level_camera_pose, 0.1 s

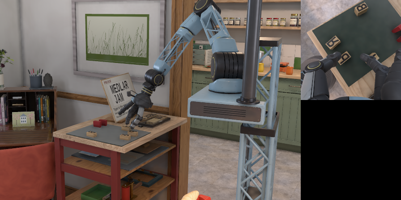R -99 550 1968, -45 88 -16, -37 -2 93, 56, tips 0 -41 176, 30 125 157, 0 39 178, -30 125 157. Base. Camera 616, 0 21 98, 100 -1 0
R475637742455588484463498593056t500500500i500500500m500500500r500500500 B500500500

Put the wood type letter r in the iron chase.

R474638740457588480454498589056t500501500i500499500
